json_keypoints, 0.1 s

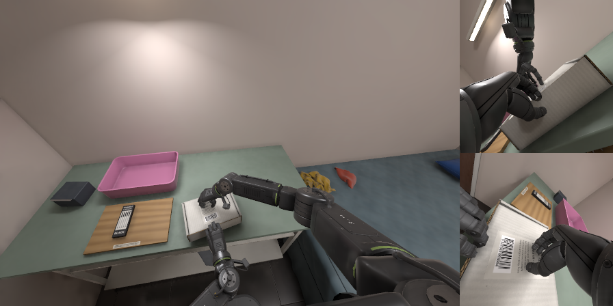R 497 35 87, 2 2 -100, 20 98 3, 26, tips 10 20 105, 17 59 105, 3 59 105, -11 59 102, -23 61 92. L 390 3 67, 66 12 -74, -73 -13 -67, 23, tips 12 -24 105, 17 -59 106, 3 -61 106, -11 -59 103, -24 -56 92. Base. Head -9 43. Camera 127 -13 757, 73 -11 -68, -15 -99 0
{"right": {"points": [494.9, 31.6, 207.1, 492.1, 12.0, 86.6, 501.4, 57.2, 87.8], "thumb": [10.3, 20.1, 104.5], "index": [17.4, 58.9, 105.1], "middle": [3.1, 58.8, 104.9], "ring": [-10.5, 59.2, 102.3], "little": [-22.9, 60.9, 92.0]}, "left": {"points": [310.3, -11.5, 155.8, 373.8, 0.1, 52.4, 405.3, 5.7, 81.3], "thumb": [12.3, -24.2, 104.6], "index": [17.3, -58.8, 106.0], "middle": [3.0, -61.2, 105.7], "ring": [-10.8, -58.9, 102.6], "little": [-23.5, -56.2, 91.7]}, "base": [0.0, 0.0, 0.000], "head": [-0.151, 0.749]}

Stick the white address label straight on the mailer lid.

{"right": {"points": [477.0, 27.8, 205.6, 473.4, 8.2, 85.0, 482.7, 53.6, 86.3], "thumb": [12.1, 19.4, 104.6], "index": [17.4, 58.3, 105.4], "middle": [3.1, 58.8, 104.8], "ring": [-10.6, 58.9, 102.3]}, "left": {"points": [318.1, -7.8, 143.7, 383.9, 4.0, 43.1, 404.4, 7.6, 60.6], "thumb": [12.7, -24.1, 104.3], "index": [17.3, -50.2, 104.1], "middle": [4.0, -47.2, 103.7], "ring": [-9.8, -49.9, 101.6], "little": [-23.5, -56.3, 91.7]}, "base": [0.1, 0.1, 0.000]}
